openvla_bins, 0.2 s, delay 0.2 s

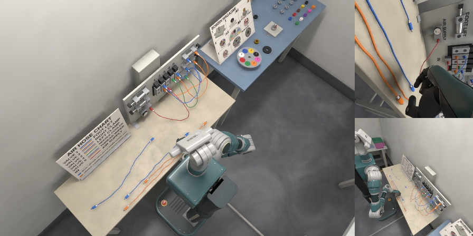R 55 162 1738, 39 -11 91, -73 -64 23, 10, tips 17 29 106, 17 65 108, 6 43 74, -10 40 66, -21 39 59. Base. Camera 1702, 4 -39 -92

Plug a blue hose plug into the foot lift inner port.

126 116 137 126 126 129 25 128 128 128 128 128 128 128 128 128 128 128 128 128 128 128 128 128 128
